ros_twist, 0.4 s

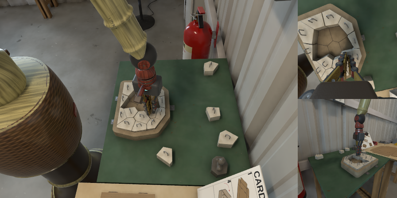R 497 -76 63, 0 0 -100, 86 -52 0, 3. Base. Camera 436 -567 780, 7 60 -80, 97 -23 -9

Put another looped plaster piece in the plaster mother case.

twist: {linear: {x: 0.001, y: 0.000, z: -0.001}, angular: {x: 0.00, y: 0.01, z: 0.00}}
gripper: {position: 0.018}
cmd_vel: {linear: {x: 0.000, y: 0.000}, angular: {z: 0.000}}
